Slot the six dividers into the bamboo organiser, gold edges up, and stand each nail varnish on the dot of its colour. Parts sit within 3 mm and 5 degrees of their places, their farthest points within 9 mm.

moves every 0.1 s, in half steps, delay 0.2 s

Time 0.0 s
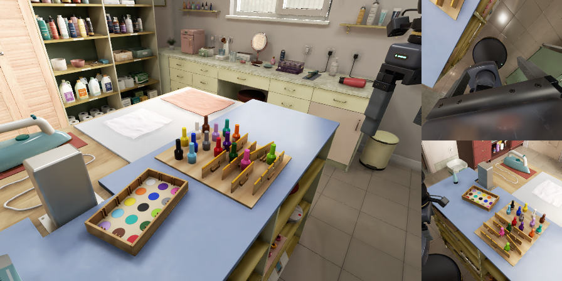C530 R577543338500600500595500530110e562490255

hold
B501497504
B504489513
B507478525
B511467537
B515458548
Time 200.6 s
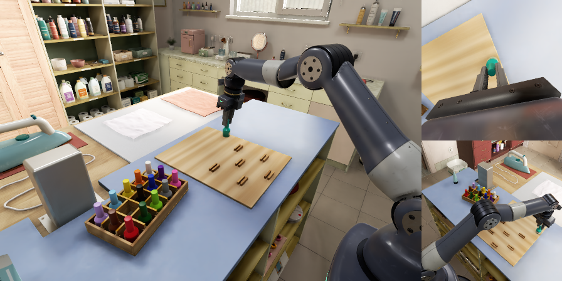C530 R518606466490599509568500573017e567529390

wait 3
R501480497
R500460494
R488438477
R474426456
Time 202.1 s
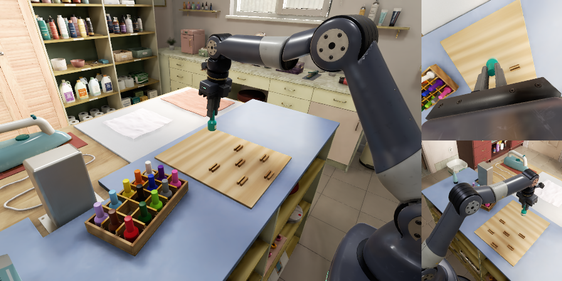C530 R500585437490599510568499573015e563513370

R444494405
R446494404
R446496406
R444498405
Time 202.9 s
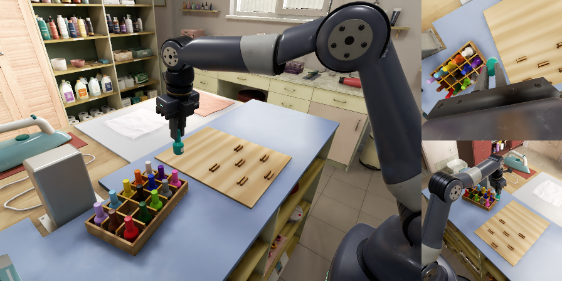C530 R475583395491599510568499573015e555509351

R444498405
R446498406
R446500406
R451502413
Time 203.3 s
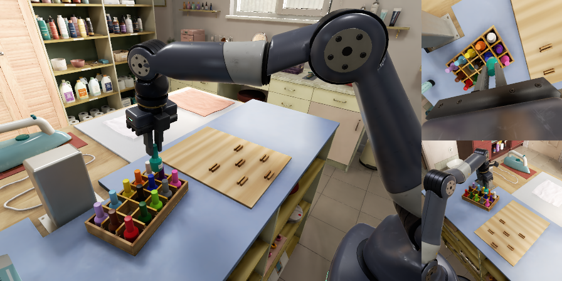C530 R462583374491599510568499573015e548512343

R463504435
R478502461
R492500484
hold
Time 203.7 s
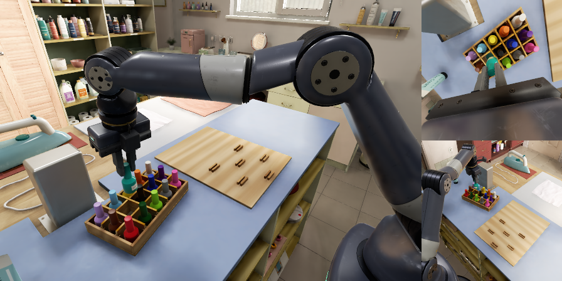C530 R451584356491599510568499573015e540517336

hold
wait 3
R505496502
hold
hold
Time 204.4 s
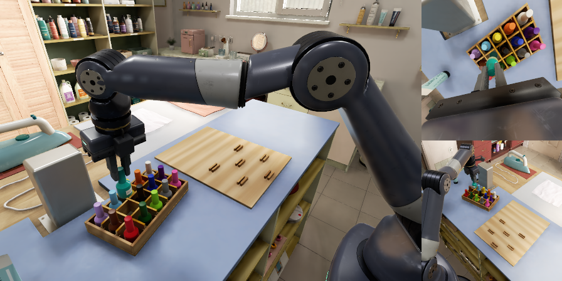C530 R450584354490599509568500573015e539518336

hold
R504516501
R504536501
R503560501
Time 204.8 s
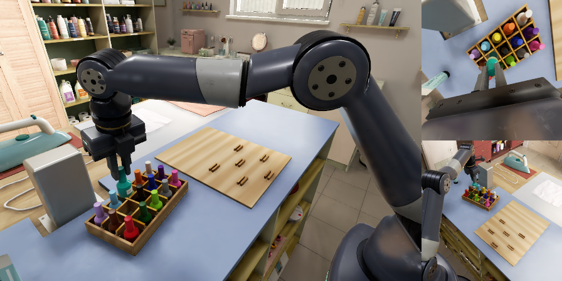C530 R450584354490599509568500573015e540518336

R503576501501502502500
R503572501
R502554499
R502534499
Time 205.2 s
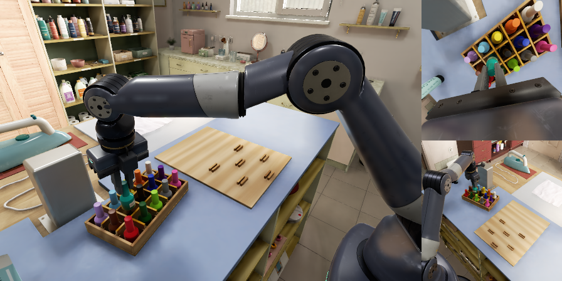C530 R450597354490599510569500573015e538520336

R504520501500500500515
R504508501
hold
hold
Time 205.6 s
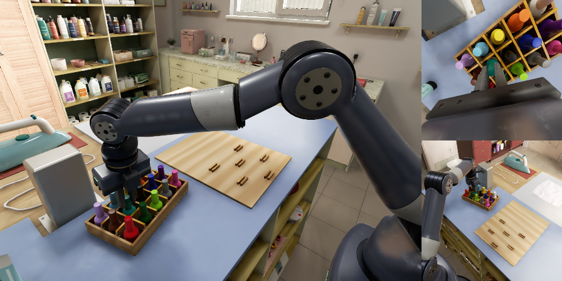C530 R450606354490599510569500572017e536522336

hold
hold
R503486501
R503468501500500500539
R504440501
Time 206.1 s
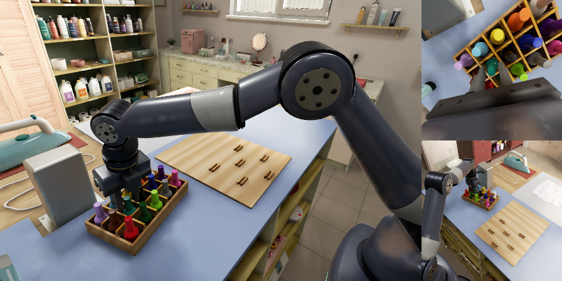C530 R450606354490599510569500572030e536522336

R508418499
R522408497
R538412493
R562426489
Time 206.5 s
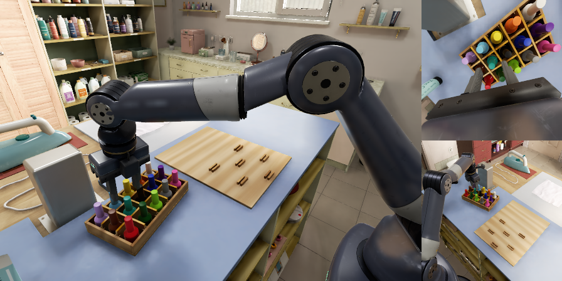C530 R450594354490599510569500572049e539519336

R581446485
R590464484
R586476485
R566484490
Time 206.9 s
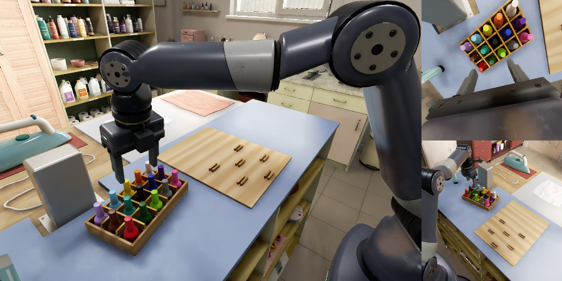C530 R462579352490599510569500572069e552507334

R542488494
R520496497
R508498499
hold
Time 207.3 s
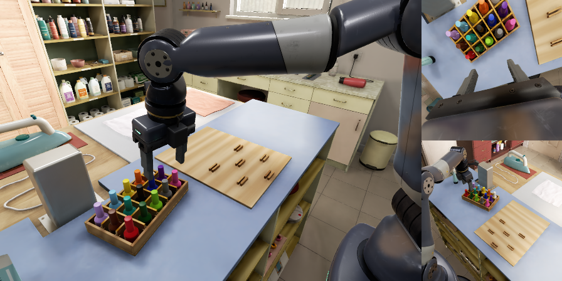C530 R476575349490599510569500572069e565499331

hold
hold
hold
hold
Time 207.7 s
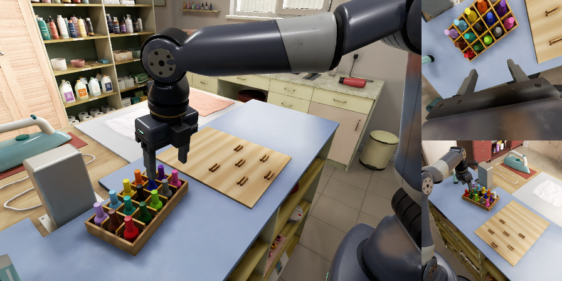C530 R477575349490599510569500572069e565498331

hold
hold
hold
hold
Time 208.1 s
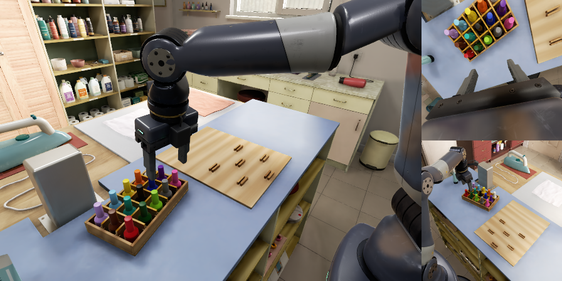C530 R477575349490599510569500572069e565499331

done
